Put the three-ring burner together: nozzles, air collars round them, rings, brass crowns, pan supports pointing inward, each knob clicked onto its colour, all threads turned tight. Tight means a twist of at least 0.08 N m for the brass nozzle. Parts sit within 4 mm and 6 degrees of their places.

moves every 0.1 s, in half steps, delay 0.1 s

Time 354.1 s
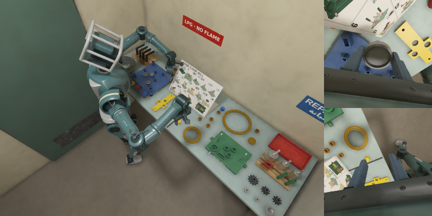C556 R522750393500600500415500447046e467712345 L513789527500600500469500405057e457716574

B494491519
B490484532
B487478544
B485473553
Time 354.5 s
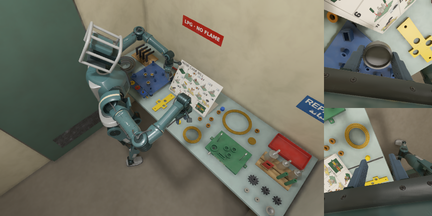C556 R525750396500600500419500441046e475712345 L506789530500600500476499403057e444716572

B483469561
B482467566
B481465570
B481465569
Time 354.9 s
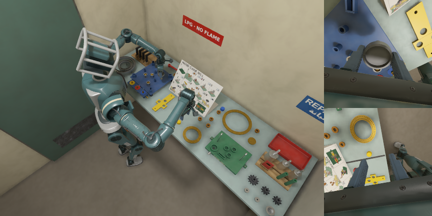C556 R532750406500600500432500427046e493712346 L487789533500600500495500400057e417716562

B482467565
B484470559
B486475551
B489480540
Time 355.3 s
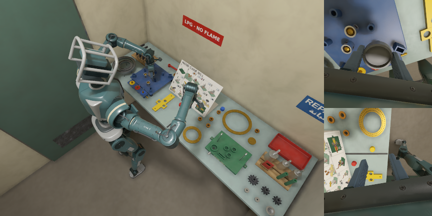C556 R537750417500600500447500415046e510712350 L468789533500600500514500401057e395716548

B492486529
B495492516
hold
hold
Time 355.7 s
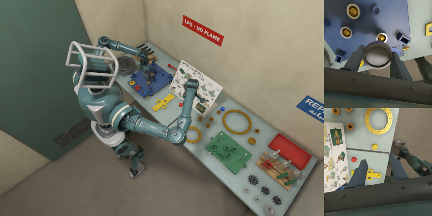C556 R538750421500600500454500411046e515712352 L461789531500600500522500402057e388716543

hold
hold
hold
L509504527
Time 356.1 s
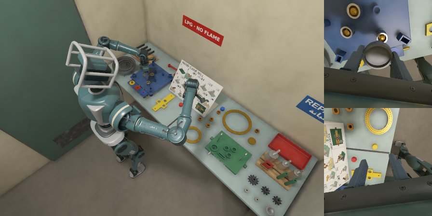C556 R538750421500600500454500411046e514712352 L461789532500600499522500402057e389716543

L519510557
L526514578500498500500
L530514586
L527512576
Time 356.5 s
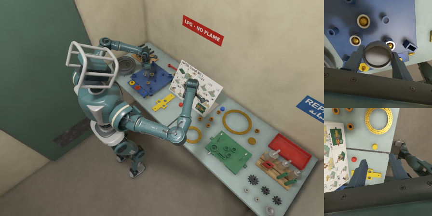C556 R538750421500600500454500411046e514712352 L466791545500600499522499403057e393720542

L522510560503500500500
L512506534
hold
L502498501
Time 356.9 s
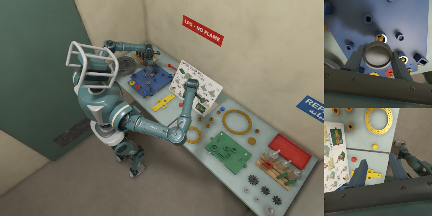C556 R538750421500600500454500411046e514712352 L470793555500600500522500403057e397722541

hold
hold
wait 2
L501500498
L505504496
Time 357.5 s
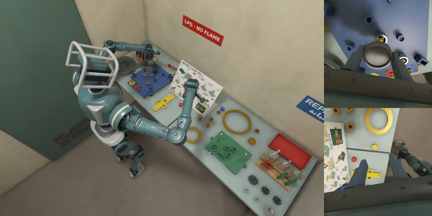C556 R538750421500600500454500411046e514712352 L470793555500600500522500403057e398722541

L508506496499500502500
L508506496
L505508496498500499500
L504508498
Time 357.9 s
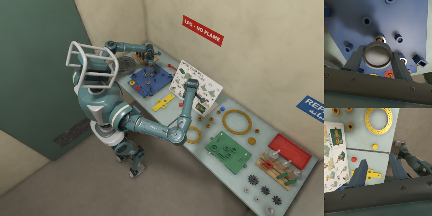C556 R538750421500600500454500411046e514712352 L471794554499600499522499403057e399724540

L504508498
L504510498
L501512498
L500512500
